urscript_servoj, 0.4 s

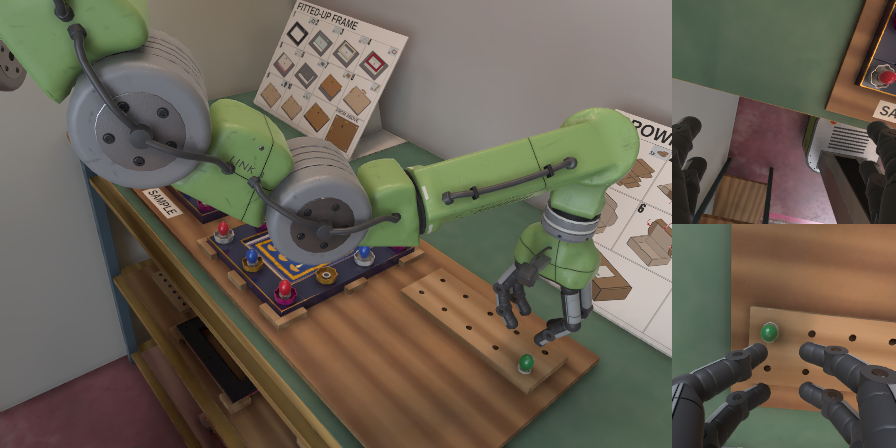R joints 29 25 17 60 135 128 13, 534 -443 90, 0 1 -100, -5 100 1, 24, tips 18 -20 147, 18 20 146, -18 20 146, -18 -20 146. L joints 46 -29 78 63 60 -147 113, 336 457 169, 0 0 -100, 17 -99 0, 126, tips 18 74 147, 18 -74 147, -18 -74 147, -18 74 147. Torso joints 801. Base. Camera -29 -627 584, 59 59 -56, 73 -68 5
servoj([0.4993, 0.4278, 0.3013, 1.0546, 2.3483, 2.2345, 0.2212]) # right
rq_move(206) # right
set_thumb([0.018, -0.020, 0.147]) # right
set_index([0.018, 0.020, 0.146]) # right
set_middle([-0.018, 0.020, 0.146]) # right
set_ring([-0.018, -0.020, 0.146]) # right
servoj([0.7989, -0.5132, 1.3663, 1.1079, 1.0409, -2.5672, 1.9800]) # left
rq_move(0) # left
set_thumb([0.018, 0.074, 0.147]) # left
set_index([0.018, -0.074, 0.147]) # left
set_middle([-0.018, -0.074, 0.147]) # left
set_ring([-0.018, 0.074, 0.147]) # left
set_torso([0.801])
set_base([0.000, 0.000, 0.0000])

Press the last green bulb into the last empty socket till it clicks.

servoj([0.5277, 0.4611, 0.2567, 1.0193, 2.3929, 2.1535, 0.2419]) # right
set_thumb([0.019, -0.020, 0.147]) # right
set_ring([-0.018, -0.019, 0.146]) # right
servoj([0.7986, -0.5135, 1.3659, 1.1088, 1.0401, -2.5670, 1.9798]) # left
set_base([0.000, 0.000, 0.0001])
